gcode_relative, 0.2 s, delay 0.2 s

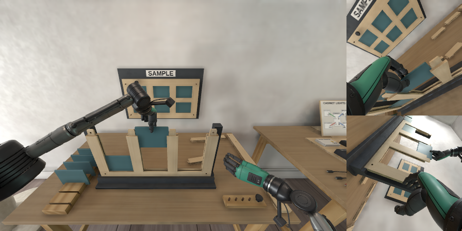R 490 -290 991, 94 -12 -31, 16 98 8, 67, tips 15 6 124, 21 88 126, 4 87 126, -13 88 122, -28 90 109. L 575 99 1125, 1 4 -100, -100 4 -1, 2, tips 15 -36 124, 24 -53 126, 6 -53 125, -10 -43 56, -22 -42 51. Base. Head 0 24. Camera 112 0 1424, 90 0 -44, 0 -100 0

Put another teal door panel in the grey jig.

T1 G91 G1 X0.0 Y0.0 Z0.0 A0.0 B0.0 C0.0 S66.9
T2 G91 G1 X0.2 Y-0.5 Z-35.7 A0.0 B0.0 C0.0 S0.0
